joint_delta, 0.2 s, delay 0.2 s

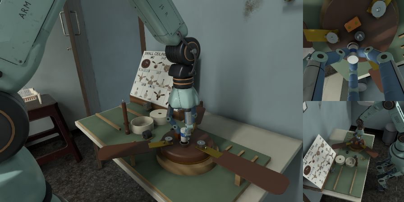R joints 17 19 115 4 37 52, 395 -127 888, 0 0 -100, 30 -95 0, 17, tips 0 -17 146, 13 8 146, -15 8 147. Torso joints 239. Base. Camera -77 -395 1198, 72 60 -35, 62 -78 -8

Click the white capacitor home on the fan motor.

R500504500501496499485t500507497i493495496m509494495 B500500500
